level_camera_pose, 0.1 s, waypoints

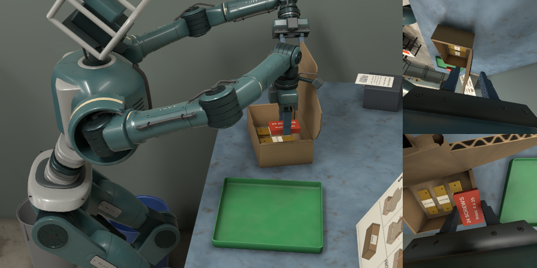R 193 921 1604, 0 100 -1, 7 -1 -100, 49. L 249 846 1888, 3 70 -71, 100 2 7, 44. Base. Camera 1040, -2 51 86, 100 4 0
R548730651500600499507499400049 L562712722503570429600502507044 B500500500

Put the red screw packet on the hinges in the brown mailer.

R547732671499600499502499400046
